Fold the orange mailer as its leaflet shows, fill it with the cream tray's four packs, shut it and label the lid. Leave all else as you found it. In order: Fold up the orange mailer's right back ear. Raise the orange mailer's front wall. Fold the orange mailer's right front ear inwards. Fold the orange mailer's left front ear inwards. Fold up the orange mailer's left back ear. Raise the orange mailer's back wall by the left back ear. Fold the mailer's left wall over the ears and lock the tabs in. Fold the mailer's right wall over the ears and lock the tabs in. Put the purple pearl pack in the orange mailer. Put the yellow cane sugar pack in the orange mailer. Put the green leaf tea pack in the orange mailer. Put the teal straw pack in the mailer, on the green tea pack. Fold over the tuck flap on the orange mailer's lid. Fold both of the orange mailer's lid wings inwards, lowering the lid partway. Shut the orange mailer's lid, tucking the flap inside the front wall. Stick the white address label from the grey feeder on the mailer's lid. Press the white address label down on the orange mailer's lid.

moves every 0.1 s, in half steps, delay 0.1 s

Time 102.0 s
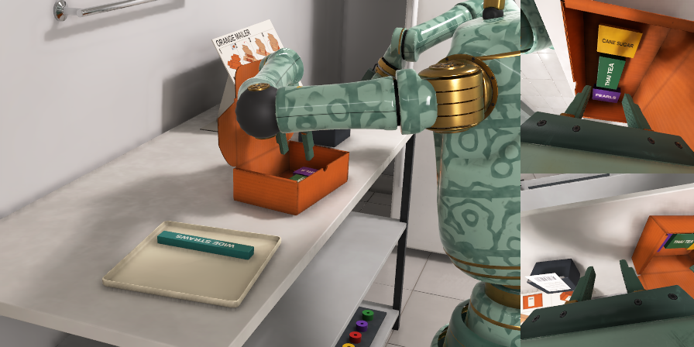C520 R560628697455588514470500405045e645560724 L517632645518595526421499562057e499583559

L441494394490564513496
L438500391490562513500
L437504390492558514500
L435508389494556513500
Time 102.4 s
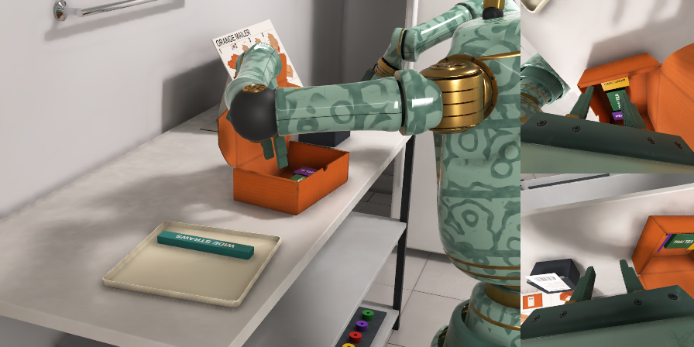C520 R560628697455588514470500405045e645560724 L505630623517598511456498590048e497581545

L435510389494552513500
L435512389496548514500
L434514391498548514500
L436514392499546513500
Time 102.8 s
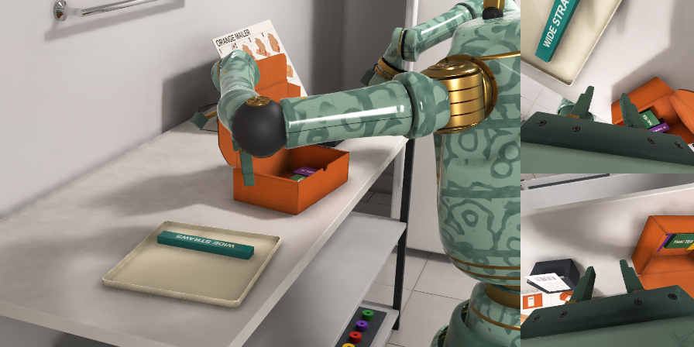C520 R560628697455588514470500405045e645560724 L490632600510599503494498600048e499582528

L437516394499542513500
L442532407499538513500
L453544423498532510500
L473532456498518506500
